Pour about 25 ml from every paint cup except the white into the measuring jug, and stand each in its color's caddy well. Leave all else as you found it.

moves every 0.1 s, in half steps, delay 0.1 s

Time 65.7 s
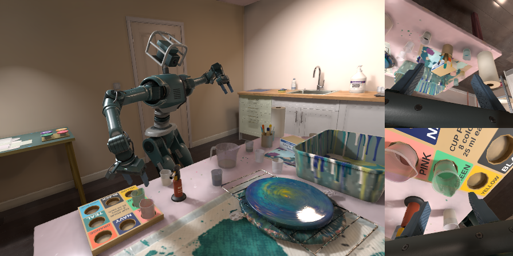C516 R437607437511594533405500530070e405528484 L567545631540587471559500580087e532518718

R533420513497504501503
R553440523497506501500
R574462530499510502505
R593480537496514503500
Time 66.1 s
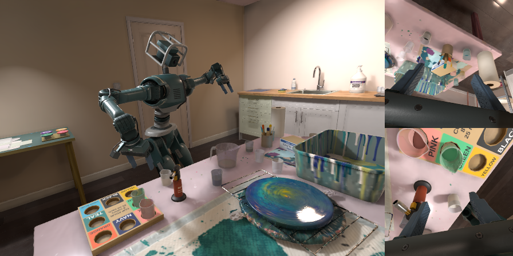C516 R448594442511595530406500535075e401527486 L567545631540587471559500580087e532518718

R604494542496514505500
R609500547496516503500
R611502546495516502504
R609502545495516502500
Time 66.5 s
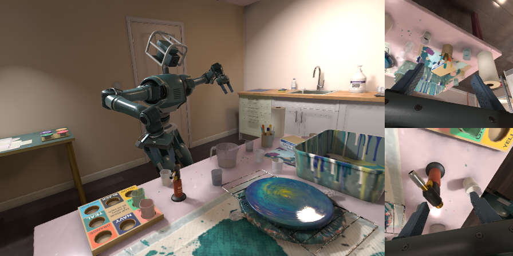C516 R471593451512596525411499546079e407527483 L567545631540587471559500580087e532518718

R609500545495516502500
R608500544494518504500
R609500547494518504504
R608502544495516502500
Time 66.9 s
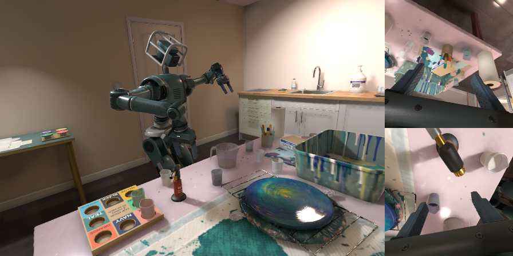C516 R494593460512598519418499557083e420528478 L567545631540587471559500580087e532518718

R606504543496514503500
R595516538496514503500
R580530533495512502500
R557550525495510502500e555510500
